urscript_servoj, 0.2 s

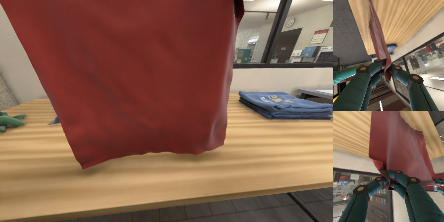R joints 59 56 1 131 80 -98 -61, 425 -172 1212, 62 48 -62, -62 79 -1, 0, tips 0 -6 145, 12 3 147, -12 2 147. L joints 69 93 -40 115 -42 49 35, 432 167 1213, 31 -81 -49, 94 17 30, 0, tips 0 6 146, 12 -4 148, -12 -4 147. Torso joints 486. Base. Head -8 25. Camera 199 -14 1076, 90 -12 -42, -14 -99 0
servoj([1.0324, 0.9835, 0.0231, 2.2805, 1.3968, -1.7039, -1.0622]) # right
rq_move(255) # right
set_thumb([0.000, -0.006, 0.145]) # right
set_index([0.012, 0.003, 0.147]) # right
set_middle([-0.012, 0.002, 0.147]) # right
servoj([1.2092, 1.6227, -0.7028, 2.0084, -0.7414, 0.8490, 0.6171]) # left
rq_move(255) # left
set_thumb([0.000, 0.006, 0.146]) # left
set_index([0.012, -0.004, 0.148]) # left
set_middle([-0.012, -0.004, 0.147]) # left
set_torso([0.486])
set_base([0.000, 0.000, 0.0000])
set_head([-0.1386, 0.4365])

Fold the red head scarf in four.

servoj([1.0361, 0.9828, 0.0205, 2.2819, 1.3961, -1.7054, -1.0578]) # right
set_thumb([0.000, 0.011, 0.136]) # right
set_index([0.012, -0.012, 0.140]) # right
set_middle([-0.012, -0.012, 0.140]) # right
servoj([1.2047, 1.6272, -0.7001, 2.0079, -0.7354, 0.8500, 0.6105]) # left
set_thumb([0.000, -0.013, 0.136]) # left
set_index([0.012, 0.011, 0.140]) # left
set_middle([-0.012, 0.011, 0.140]) # left
set_base([-0.002, -0.011, 0.0000])
